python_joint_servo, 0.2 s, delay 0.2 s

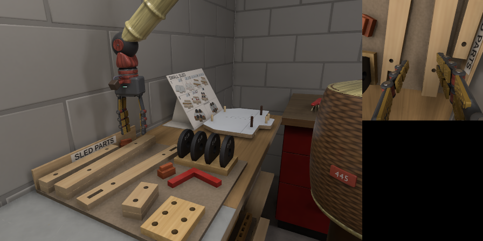R joints 39 49 23 59 -1 49 90, 604 -464 129, -1 0 -100, 78 -62 -1, 57. Torso joints 424. Base. Camera 707 321 390, -32 -90 -29, -94 34 -3
arm.servo_j([0.677, 0.854, 0.404, 1.029, -0.013, 0.857, 1.573])
arm.gripper.move(0.057)
torso.move(0.424)
base.move(0.000, 0.000, 0.000)

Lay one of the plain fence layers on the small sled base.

arm.servo_j([0.611, 1.043, 0.310, 0.834, -0.002, 0.950, 1.787])
